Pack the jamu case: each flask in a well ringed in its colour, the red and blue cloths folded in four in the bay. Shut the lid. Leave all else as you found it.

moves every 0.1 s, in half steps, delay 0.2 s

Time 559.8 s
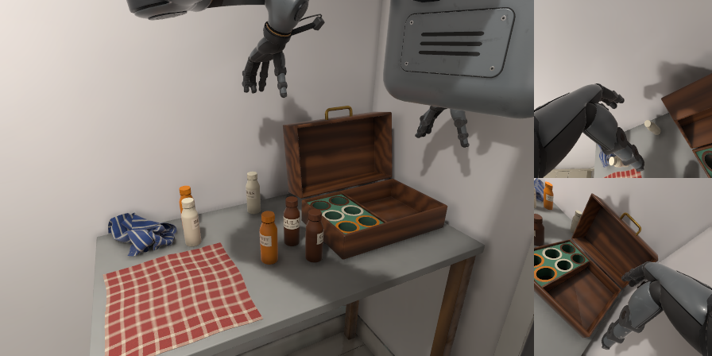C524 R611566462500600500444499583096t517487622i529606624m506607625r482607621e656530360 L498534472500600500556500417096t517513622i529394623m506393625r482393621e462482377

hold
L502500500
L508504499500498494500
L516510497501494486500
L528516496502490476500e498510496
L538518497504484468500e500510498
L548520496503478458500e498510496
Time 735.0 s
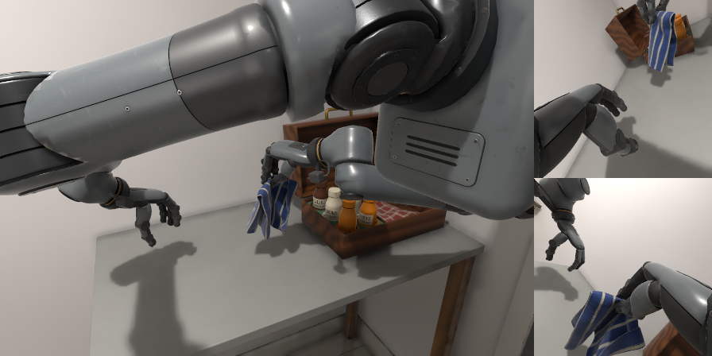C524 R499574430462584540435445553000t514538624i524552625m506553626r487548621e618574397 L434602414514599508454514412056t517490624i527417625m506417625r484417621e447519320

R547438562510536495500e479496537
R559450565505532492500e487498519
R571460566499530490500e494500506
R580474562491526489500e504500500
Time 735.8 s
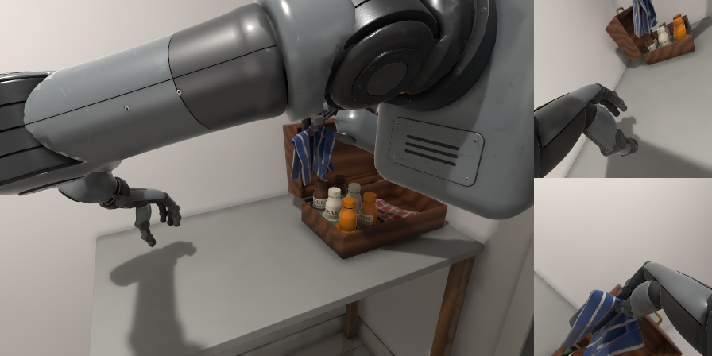C524 R525555456492585552457450576000t514538624i524552625m506553626r487548621e615574401 L434602414514599508454514412056t517490624i527417625m506417625r484417621e447519320

R592500559479518488500e506498506
R592500557479518488500e501496514
R592500557481518489500
R594506557479518490500
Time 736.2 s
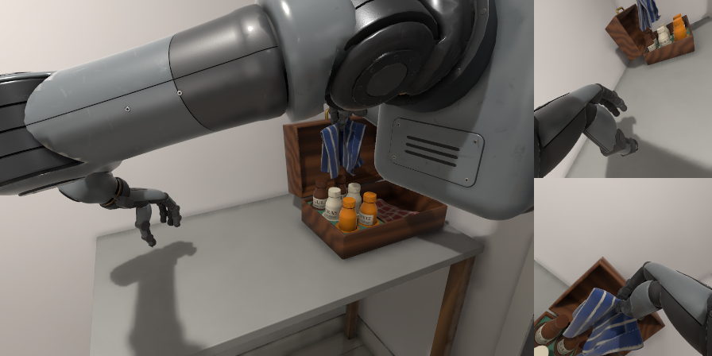C524 R549556470507593536467468589000t514538624i524552625m506554626r487548621e618573401 L434602414514599508454514412056t517490624i527417625m506417625r484417621e447519320

R592512553475514492500
R585524539472502498500
R574538524469492506500
R558546506471486512500
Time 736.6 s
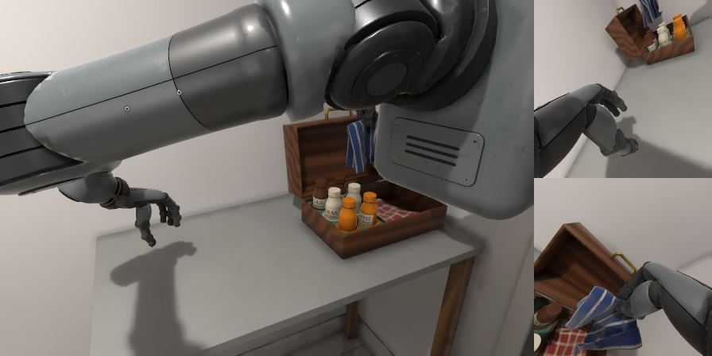C524 R569558481515597517475487596000t514538624i524552625m506554626r487548621e618573404 L434602414514599508454514412056t517490624i527417625m506417625r484417621e447519320

R542548497475484514500
R526554504481486513500e523500482
R511558517487488509500e540494495
R498558530496494506500e530494500
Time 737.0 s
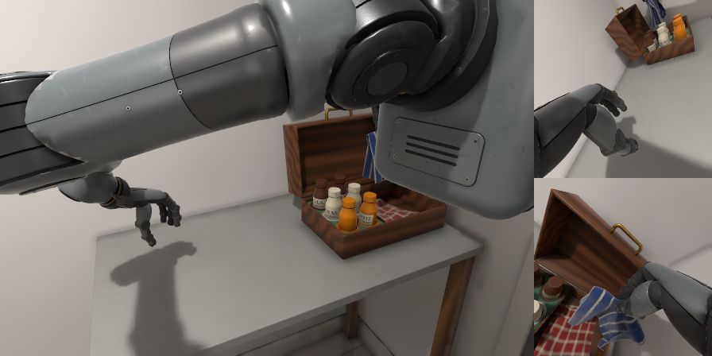C524 R580569482506600498465504593000t514538624i524552625m506554626r487548621e622573399 L434602414514599508454514412056t517490624i527417625m506417625r484417621e447519320

R489556537
R483552535504500502500
R486546529
R493546512504500500500
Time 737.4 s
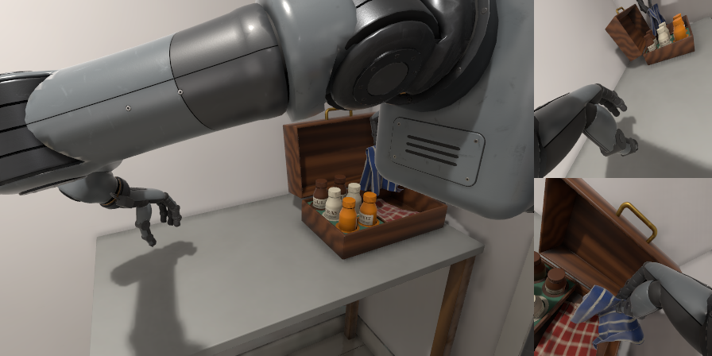C524 R579581489502600494461506592000t514538624i524552625m506554626r487548621e625573400 L434602414514599508454514412056t517490624i527417625m506417625r484417621e447519320

R500548494504500502500
R510546477504500502500
R517542465504500502500
R517540461506500502500e529496440
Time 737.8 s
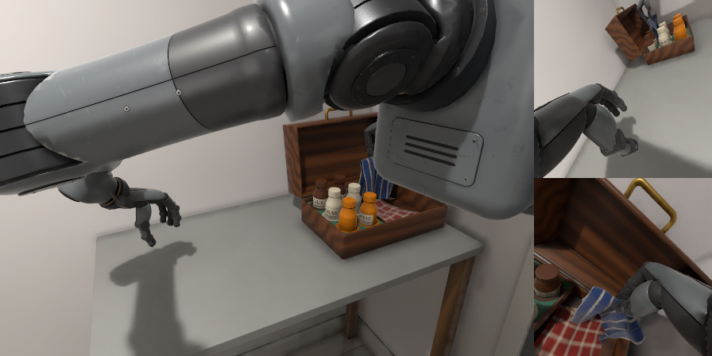C524 R578591491501600496461504592000t514538624i524552625m506554626r487548621e626573397 L434602414514599508454514412056t517490624i527417625m506417625r484417621e447519320

R515540461508500503500e546488445
R515544461508500503500e542486443
R517544463510500505500
R517542463510500505500e523484438
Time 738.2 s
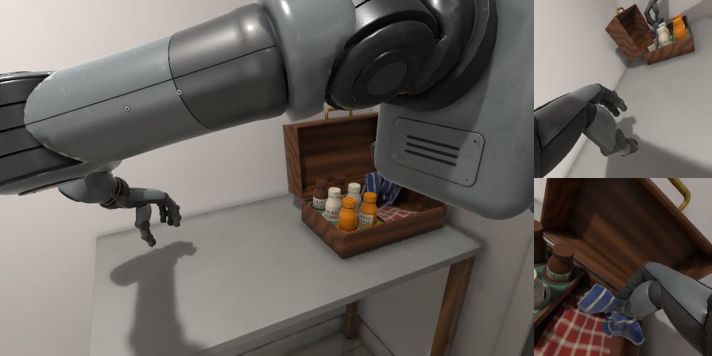C524 R582601482499600501461499592000t514538624i524552625m506554626r487548621e635571381 L434602414514599508454514412056t517490624i527417625m506417625r484417621e447519320

R515540461510500505500e538478449
R517538461508500505500e534476450
R517536461508500503500e516480447
R517534459508500503500
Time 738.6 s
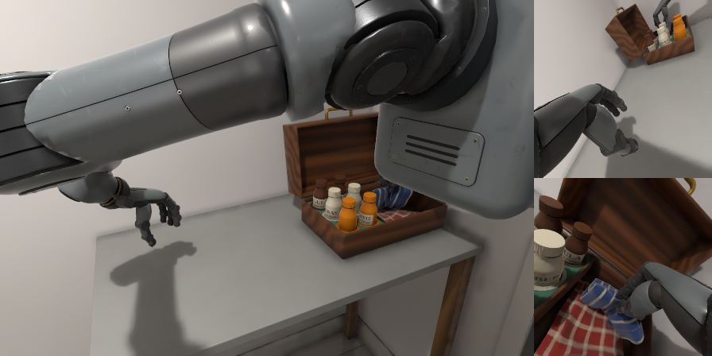C524 R585610474496600509461491591000t514538624i524552625m506554626r487548621e641567369 L434602414514599508454514412056t517490624i527417625m506417625r484417621e447519320

R517532459506500504500e514476453
R515528463506500504500e521474463
R512524469506500502500e514480469
R509516483
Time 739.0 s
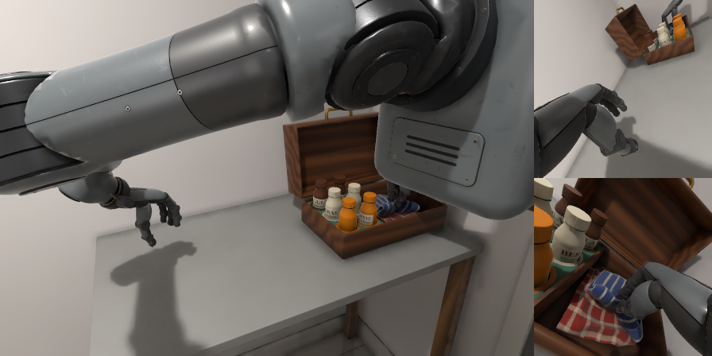C524 R589617467494599513461485591000t514538624i524552625m506554626r487548621e643563360 L434602414514599508454514412056t517490624i527417625m506417625r484417621e447519320

hold
R500500500
hold
hold
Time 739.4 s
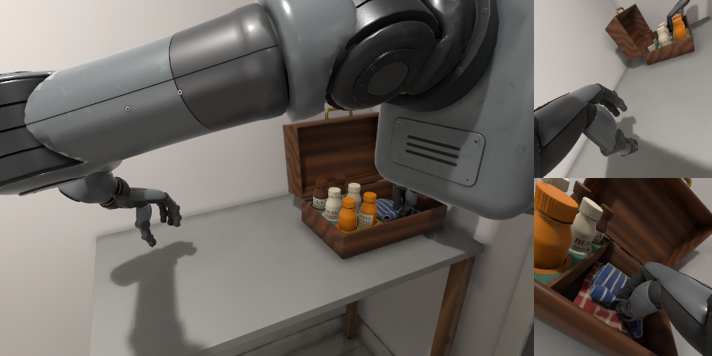C524 R590620463493598516461482591000t514538624i524552625m506554626r487548621e644561356 L434602414514599508454514412056t517490624i527417625m506417625r484417621e447519320

R500498500t509544475i498474487m500484491
Rt506531485i499485493m500493495r499507501
R500498500t503502497i501509500m500510498r498517501
R500496500t503480500i502522500m500518499r497529501
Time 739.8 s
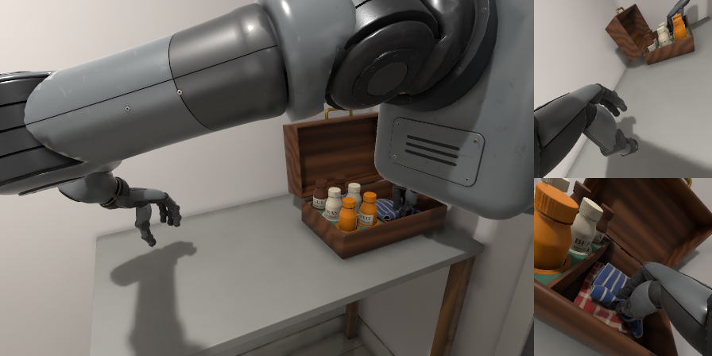C524 R590620463493598516461483591000t514538624i524552625m506554626r487549621e644561356 L434602414514599508454514412056t517490624i527417625m506417625r484417621e447519320

Rt503475500i502522500m500521499r498520500
R500496500i502519499m500516500r499509499
R500492498498500496500t500491500i501508499m500507500r500504499
R502486496495500492500
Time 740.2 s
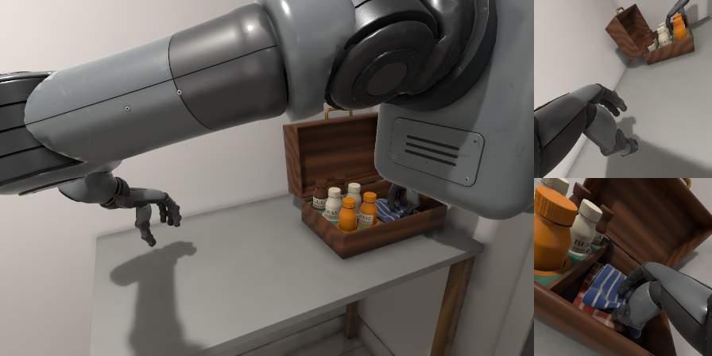C524 R590619463493598516461483591035t517521624i526572625m506573625r485574622e645561356 L434602414514599508454514412056t517490624i527417625m506417625r484417621e447519320

R500480494491500487500
R500476494489500487500t500501500i500499500
R500476496489500485500
R500478500491502485500
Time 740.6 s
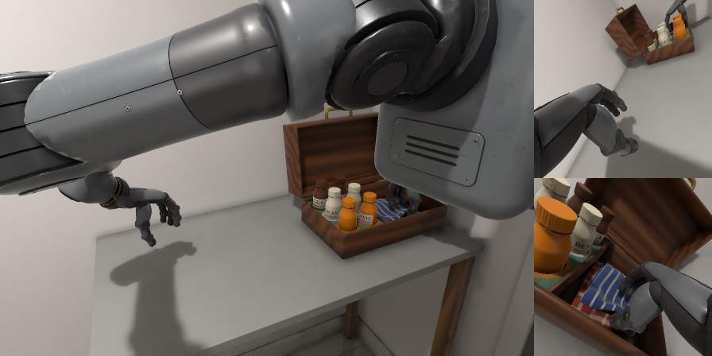C524 R591615461501599510460491591045t517516624i526577625m506577625r485577621e646561358 L434602414514599508454514412056t517490624i527417625m506417625r484417621e447519320

R493482517493502489500
R485494535494500494500
R485516533
R490536521
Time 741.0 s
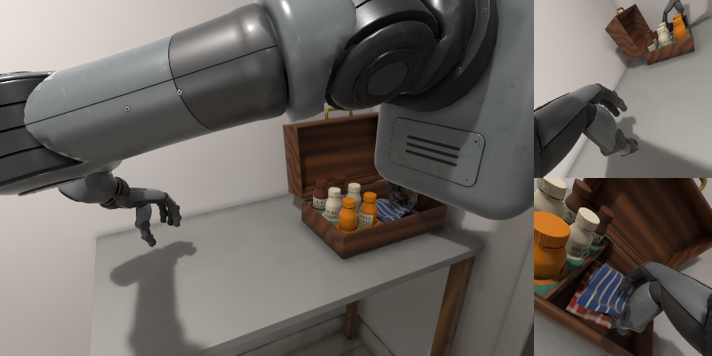C524 R589612465509599504461499592044t517516624i526577625m506577625r485577621e644565366 L434602414514599508454514412056t517490624i527417625m506417625r484417621e447519320

R495544510
R500544502
R500530498
hold
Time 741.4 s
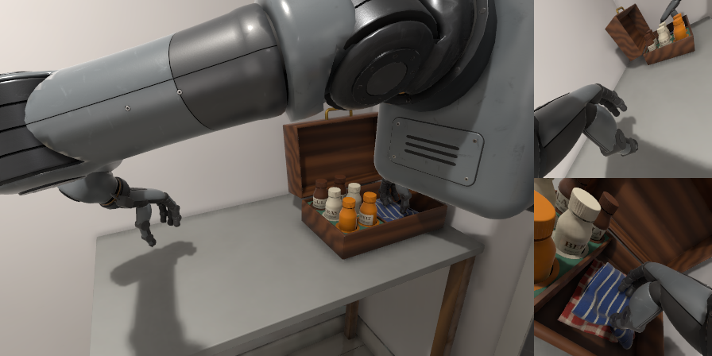C524 R588621468509599504461500592044t517516624i526577625m506577625r485577621e642567368 L434602414514599508454514412056t517490624i527417625m506417625r484417621e447519320

R498492500500500498500
R496474502502500496500
R490448501505500492500
R484426501505500488500
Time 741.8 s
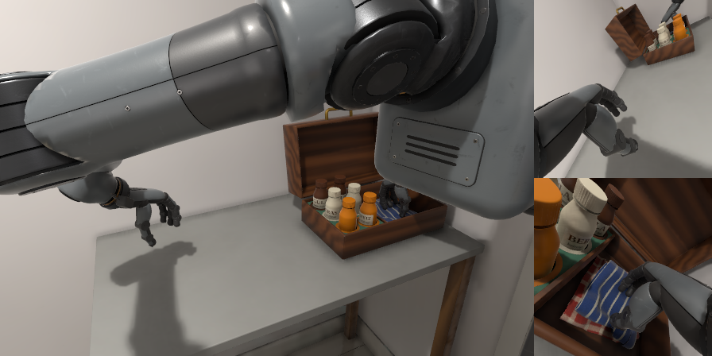C524 R588619468511599505461500592044t517516624i526577625m506577625r485577621e641567368 L434602414514599508454514412056t517490624i527417625m506417625r484417621e447519320

R480412500505500486500
R478404502505500486500
R478406502505500486500
R482414503505500486500
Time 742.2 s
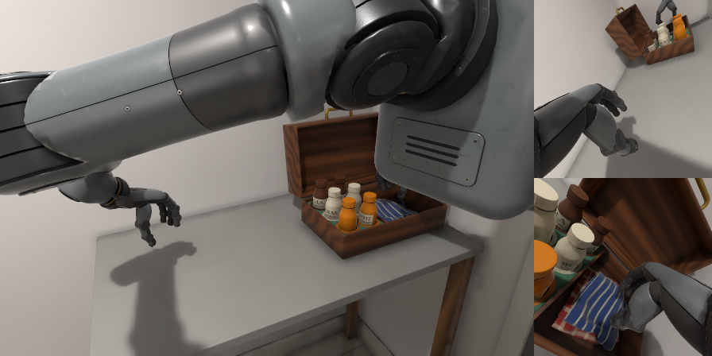C524 R585604468519598509461500592044t517516624i526577625m506577625r485577621e640568370 L434602414514599508454514412056t517490624i527417625m506417625r484417621e447519320

R486432503505500488500
R490454501503500492500
R496478500
hold
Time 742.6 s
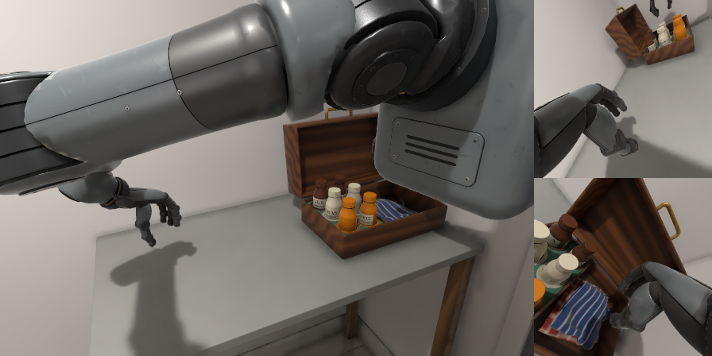C524 R581586468528595512461500592044t517517624i526577625m506577625r485577621e635571380 L434602414514599508454514412056t517490624i527417625m506417625r484417621e447519320

R500500500
hold
R500500500
R500494500e506492504 L500494500e500494500
R500482500e506480504 L500482500e500482500
R500468500e502468502 L500468500e500468500
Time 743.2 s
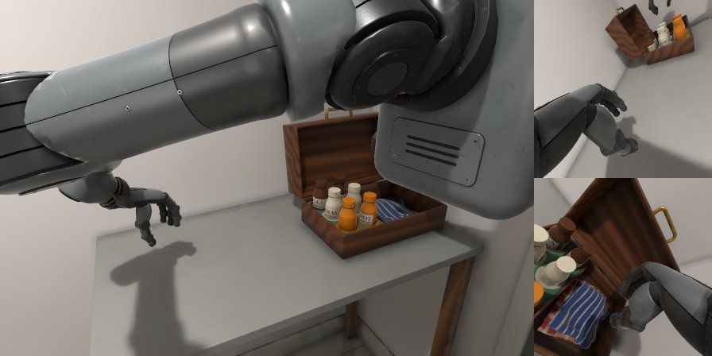C524 R581585468528595512461500592044t517517624i526577625m506577625r485577621e635571381 L434602414514599508454514412056t517490624i527417625m506417625r484417621e447518320

R500458500e500462502 L500456500e500460500
R500450500e498460504 L500448500e500454498
R502450500e498460502 L500450498e500454498
R500456500e500458500 L500456500e500458500
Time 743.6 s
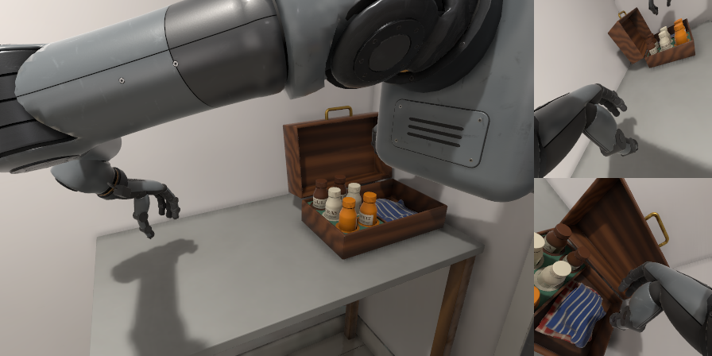C524 R581577468528595512461500592044t517517624i526577625m506577625r485577621e635563381 L434594414514599508454514412056t517490624i527417625m506417625r484417621e447510319

R500460500e500458498 L500462500e500460502
R500458500e500458500 L500458500e500458500
R500458500e500460500 L500456500e500458500
R500462500e500460498 L502462500e500462500
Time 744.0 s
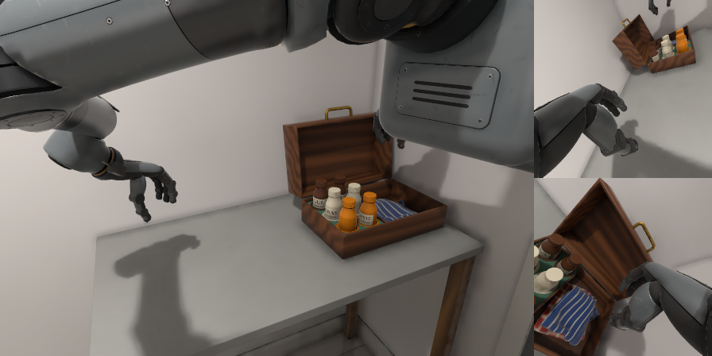C524 R581567468528595512460500592044t517517624i526577625m506577625r485577621e634554381 L434584414514599508454514412056t517490624i527417625m506417625r484417621e447500319

R500460500e500460500 L502460500e500460500
R500460500e502460500 L500460500e500460500
R500460500e500460500 L498460500e500460500
R502462498e500460498 L500462500e500462502
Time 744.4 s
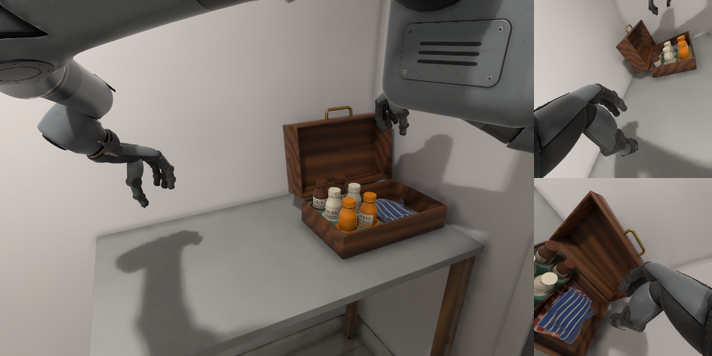C524 R581559468528595512461500592044t517517624i526577625m506577625r485577621e634547382 L434576414514599508454514412056t517490624i527417625m506417625r484417621e447494319

R502462500e502460498 L500462500e500462500
R500464500e502460498 L500464500e500464502
R500470500e502458496 L500472500e502466504
R500482500e502470494 L502482500e502476504
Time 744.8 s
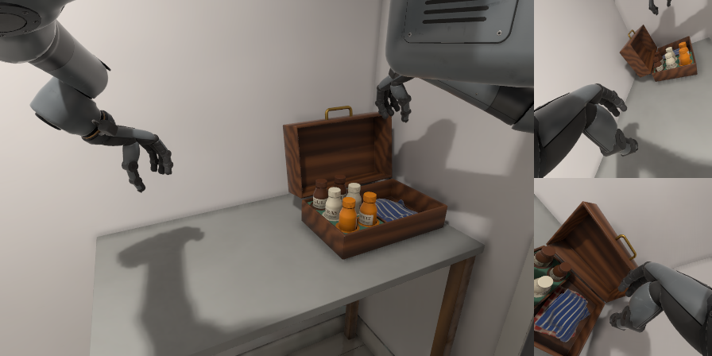C524 R581550468528595512461500592044t517517624i526577625m506577625r485577621e634538381 L434568414514599508454514412056t517490624i527417625m506417625r484417621e447485319

hold
hold
hold
hold
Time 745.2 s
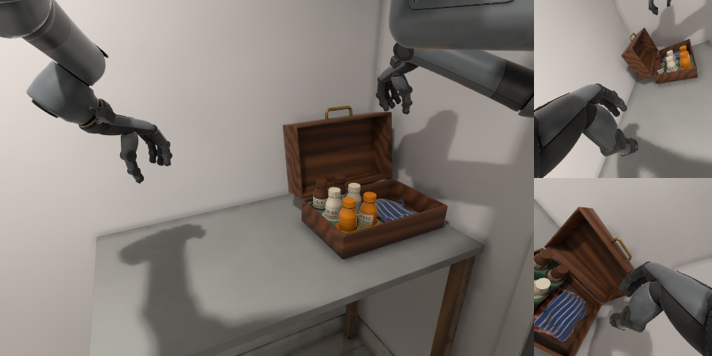C524 R581546468528595512461500592044t517517624i526577625m506577625r485577621e635532381 L434564414514599508454514412056t517490624i527417625m506417625r484417621e447480320

hold
R491498513500500502500t500504500i500496500m500496500r500497499
R478496528500500504500t500510498i500495499m500497499
R464494547499500508500t500502500i500499500m500498500
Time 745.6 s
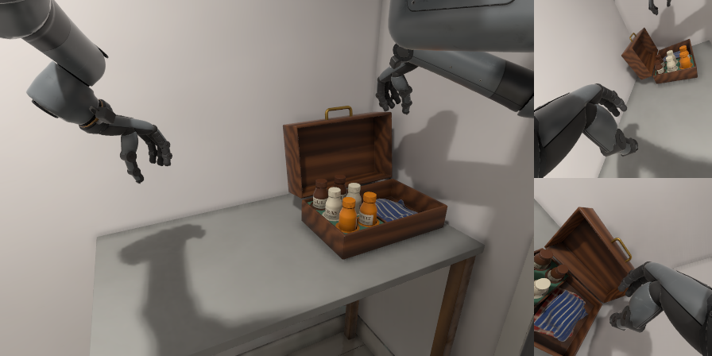C524 R580546469528595512461500592042t517517624i526576625m506576625r485576621e634533382 L434563414514599508454514412056t517490624i527417625m506417625r484417621e447480320

R453492565499500512500t500507499i500496500m500497500r500499500
R444492576499500516500t501516497i499491499m500494499
R442490578499500516500t500503500i500498500m500499500
R442492578499498516500t500493501i500503500
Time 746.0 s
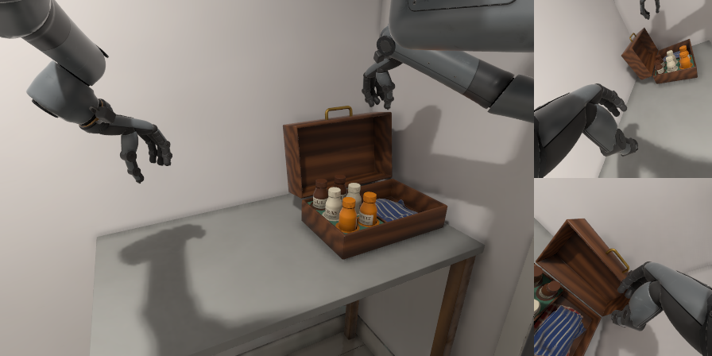C524 R570545482520597511461497592026t517527622i526570624m506572624r485574621e624535394 L434563414514599508454514412056t517490624i527417625m506417625r484417621e447480320

R442496580499498518500
R446502578498500522500
R453504571498500522500
R464506555499498518500
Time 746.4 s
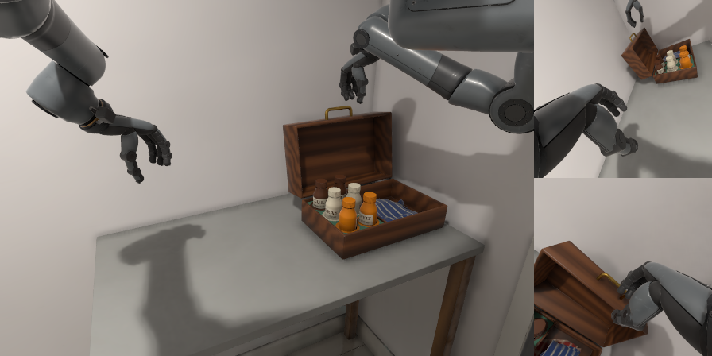C524 R557544500506599509461494592034t517521623i526572624m506573625r485574621e613533408 L434563414514599508454514412056t517490624i527417625m506417625r484417621e447480320

R475504538499498512500
R489502517502500506500 L500500498
hold
R502500498
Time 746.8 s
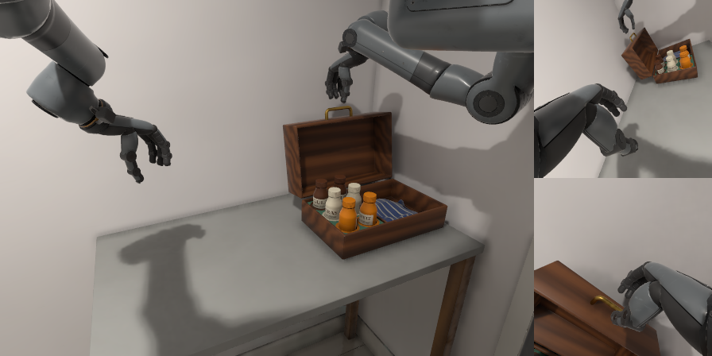C524 R550545509497600508460492591035t517521623i526573624m506573625r485574621e609531414 L434564414514599508454514412056t517490624i527417625m506417625r484417621e447480320

hold
hold
hold
hold
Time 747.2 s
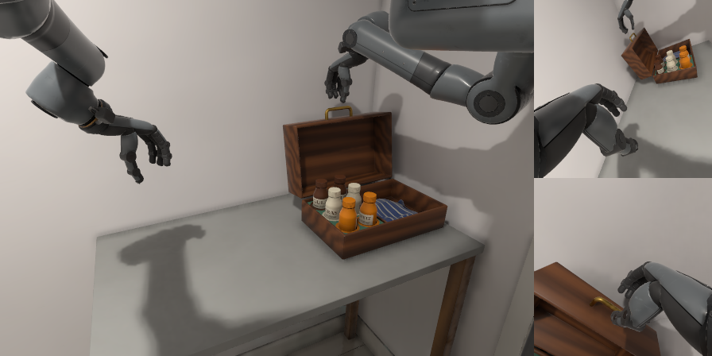C524 R550545508497600508461491591035t517521623i526573624m506573625r485574621e609531413 L434563414514599508454514412056t517490624i527417625m506417625r484417621e447480320

R502500500
R502500500
hold
hold
R500512502t500503500i500499500m500497500r500498500
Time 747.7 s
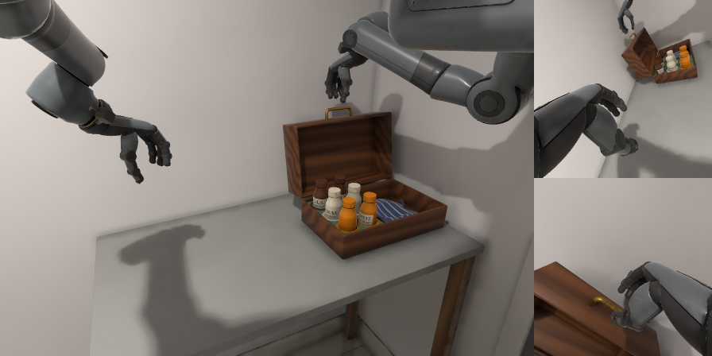C524 R551545508497600508461491591035t517521623i526573624m506573625r485574621e609531413 L434563414514599508454514412056t517490624i527417625m506417625r484417621e447480320

R500526502t500509500i499493500m500492500r501492500
R498534502t500502500i500498501m500499500r501494500
R498536502t501511498i500495499m500498499r501494500e508502495
R498534500t500501500i500499500m500498500r500499500e518500501
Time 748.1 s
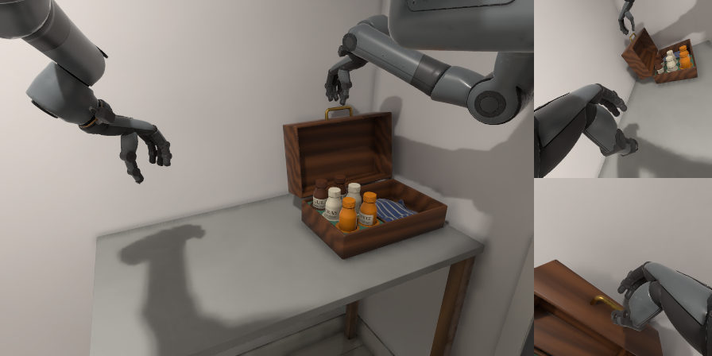C524 R551549509497600508461491592026t517526624i526569624m506568625r485569621e609532412 L434564414514599508454514412056t517490624i527417625m506417625r484417621e447480320

R500530500t500503500i500495500m500495500r500496500e516500501
R502518502t499500501i500497501
Rt500502500i500496500m500496500
Rt501513497i499493498m500496499
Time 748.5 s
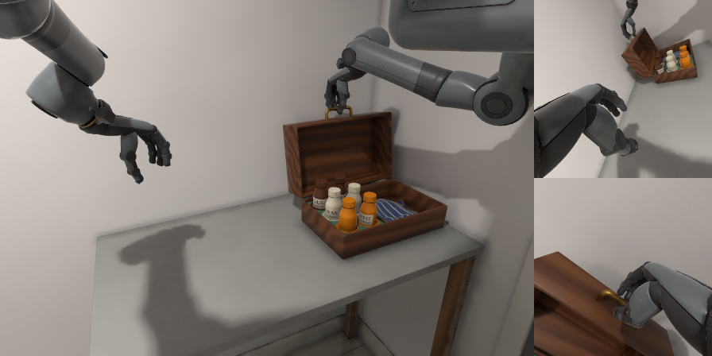C524 R550556509497600508461491592020t517529623i525566625m506565624r486565621e612532412 L434563414514599508454514412056t517490624i527417625m506417625r484417621e447480320

Rt500501500i500498500m500499500
Rt500507498i500495499m500498499
Rt499495502i500502501m500501501
R500498496
